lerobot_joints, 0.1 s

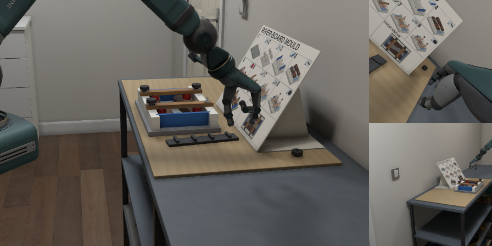R joints 42 28 105 10 0, 507 -387 995, 0 0 -100, 74 -67 0, 23, tips 15 20 125, 15 73 126, 6 43 74. Torso joints 655. Base. Camera -555 -923 1405, 79 52 -34, 56 -83 2
{"j1.pos": 42.4, "j2.pos": 28.1, "j3.pos": 105.2, "j4.pos": 9.7, "j5.pos": -0.1, "grip.pos": 24, "thumb_x.pos": 14.5, "thumb_y.pos": 20.2, "thumb_z.pos": 124.7, "index_x.pos": 14.8, "index_y.pos": 73.2, "index_z.pos": 125.8, "middle_x.pos": 6.2, "middle_y.pos": 43.4, "middle_z.pos": 73.7, "t1.pos": 654.6, "forward.pos": 0.0, "left.pos": 0.0, "turn_left.pos": 0.0}

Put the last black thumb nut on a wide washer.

{"j1.pos": 42.4, "j2.pos": 27.9, "j3.pos": 105.5, "j4.pos": 9.5, "j5.pos": -0.1, "grip.pos": 24, "thumb_x.pos": 14.7, "thumb_y.pos": 20.3, "thumb_z.pos": 124.7, "index_x.pos": 14.5, "index_y.pos": 73.2, "index_z.pos": 125.5, "middle_x.pos": 6.2, "middle_y.pos": 43.6, "middle_z.pos": 73.4, "t1.pos": 654.6, "forward.pos": 20.4, "left.pos": -0.4, "turn_left.pos": -2.3}
